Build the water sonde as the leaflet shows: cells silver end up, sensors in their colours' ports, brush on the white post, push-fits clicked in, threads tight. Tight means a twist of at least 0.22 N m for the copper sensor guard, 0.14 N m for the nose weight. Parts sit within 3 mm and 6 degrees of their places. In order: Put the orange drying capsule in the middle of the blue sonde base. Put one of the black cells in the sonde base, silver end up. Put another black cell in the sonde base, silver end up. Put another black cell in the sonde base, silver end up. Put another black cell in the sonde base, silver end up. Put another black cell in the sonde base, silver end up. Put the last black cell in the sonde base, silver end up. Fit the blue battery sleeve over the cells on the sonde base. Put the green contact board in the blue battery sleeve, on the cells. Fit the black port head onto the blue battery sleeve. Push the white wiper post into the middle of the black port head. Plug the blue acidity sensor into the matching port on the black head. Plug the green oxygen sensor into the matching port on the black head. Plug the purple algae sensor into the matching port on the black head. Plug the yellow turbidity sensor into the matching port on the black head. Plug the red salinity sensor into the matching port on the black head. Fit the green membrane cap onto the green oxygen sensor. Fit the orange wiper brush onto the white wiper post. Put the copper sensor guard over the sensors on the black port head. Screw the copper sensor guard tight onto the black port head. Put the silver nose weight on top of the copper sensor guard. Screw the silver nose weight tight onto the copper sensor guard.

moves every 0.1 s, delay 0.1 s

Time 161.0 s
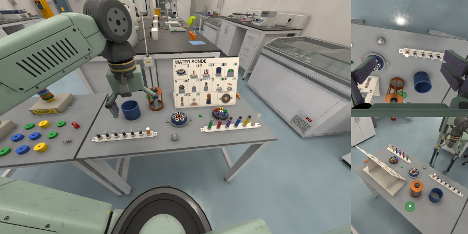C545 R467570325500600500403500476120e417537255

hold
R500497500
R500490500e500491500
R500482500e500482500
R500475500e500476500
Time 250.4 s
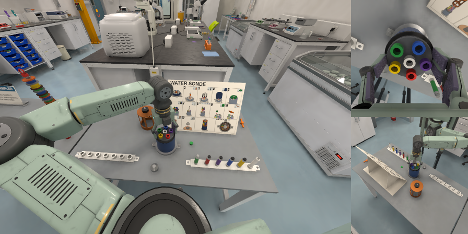C545 R488616336500600500591500542086e417554281

R500513500
R500513500
R500512500
R500505500
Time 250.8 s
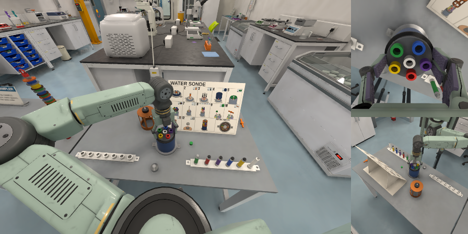C545 R488617337500600500591500542086e417554281

R500499500
R500498500
hold
R501497500
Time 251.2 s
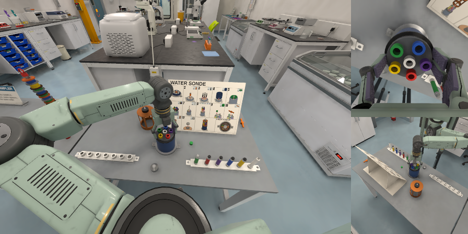C545 R488617336500600499591500542086e418554280

hold
R501498500500500500514
hold
hold
hold
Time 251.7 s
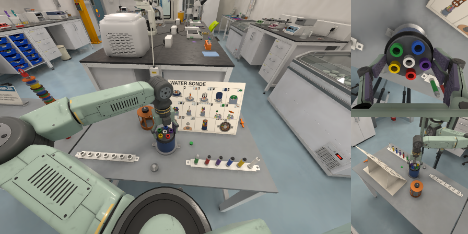C545 R488616336500600499591500541096e418554280

hold
hold
R499499499
R499491500
R501481499
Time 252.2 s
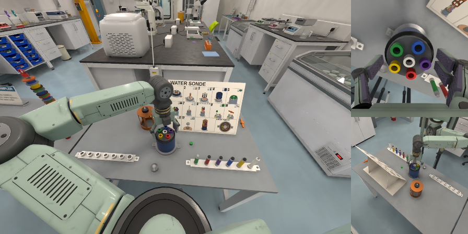C545 R488614336500600499591500542100e418553280

R508475498
R517475495500502500500
R531483491500505500500
R543493487500506500460
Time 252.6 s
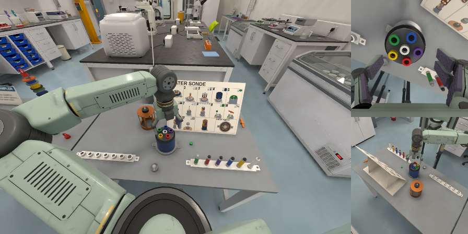C545 R495606334500600500592500539100e421548283

R551499485500507500460e521501537
R553502485500508500460e524511544
R553504485500508500460e528507543
R553504485500507499460
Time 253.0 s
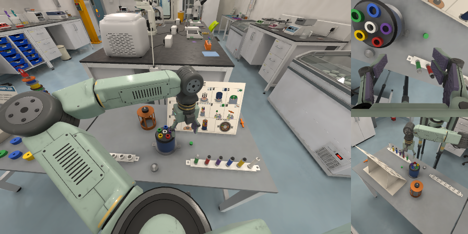C545 R516606328499600500596501529079e431548299

R554504484500507499460e538501540
R552504484500507499460e540510541
R553505484499508499500e545507538
R553504484500508500500e549498532
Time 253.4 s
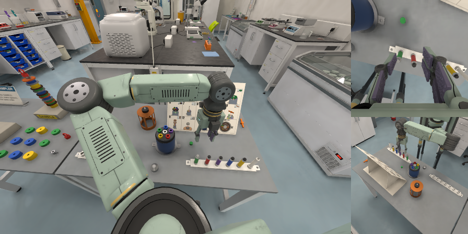C545 R538608321500600499598500519043e448550315

R554504485500508500500
R553504484500508499500
R553504485500507499500e553507524
R553504485500507499500e556516523
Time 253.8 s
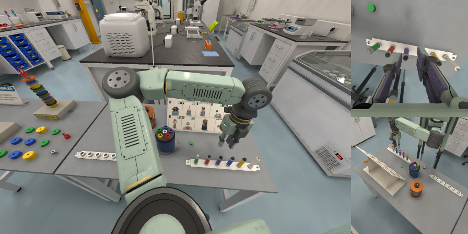C545 R563609314499600500600501507030e471549326

R553504485500507499500e556513518
R551504485501508499500e555505510
R550504485501508499500
R546506486500507499500
